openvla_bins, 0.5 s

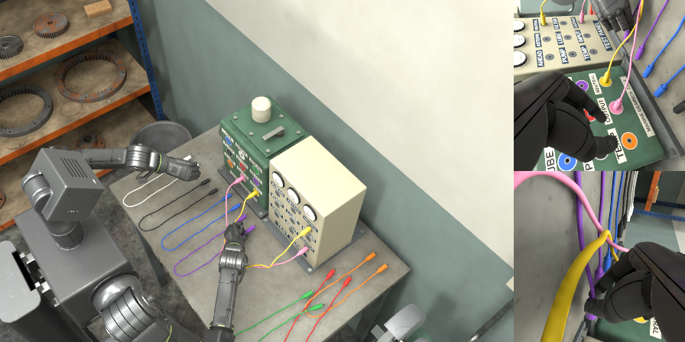R -39 205 1640, 60 -8 80, -67 -60 44, 0, tips 12 32 105, 14 47 106, 6 37 57, -8 34 51, -18 33 46. L -203 1 1616, 44 -10 89, -81 -47 35, 9, tips 12 -24 104, 13 -55 105, 5 -37 63, -8 -34 56, -18 -32 50. Base. Camera 1464, -1 -59 -81

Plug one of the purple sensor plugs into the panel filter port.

115 154 88 128 128 128 0 128 128 128 128 128 128 128 128 127 128 128 126 127 129 126 128 128 128 128 128 128 28 128 128 128 128 128 128 128 128 128 128 128 128 128 128 128 128 128 128
